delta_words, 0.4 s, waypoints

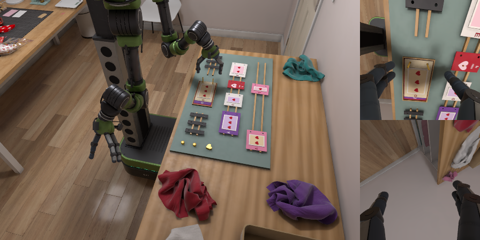R -322 825 566, -3 65 -76, 83 -41 -39, 126, tips 0 -75 146, 12 74 147, -12 74 147. L 124 883 1148, -1 100 -2, 97 0 -24, 100, tips 0 59 145, 12 -58 146, -12 -58 147. Base. Camera 985, -3 74 67, 100 4 0

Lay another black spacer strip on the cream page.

R right 0 L right 35 down 21 away 135 tipaway 0 open 1t500500500i500500500m500500500
